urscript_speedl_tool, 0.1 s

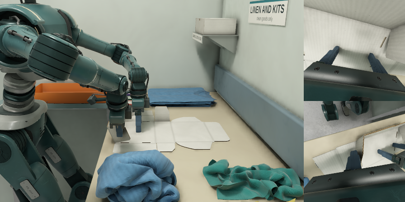R -111 398 949, -1 93 37, -3 -37 93, 0. L -53 440 1137, 1 100 0, -2 0 100, 90. Base. Camera 455, 0 28 96, 100 0 0

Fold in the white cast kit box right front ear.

speedl(in_tool([-0.030, 0.102, 0.100, 0.00, 0.00, 0.00]), a=5) # right
rq_move(254) # right
speedl(in_tool([0.000, 0.000, 0.000, 0.00, 0.00, 0.00]), a=5) # left
rq_move(48) # left
set_base([0.000, 0.000, 0.00])
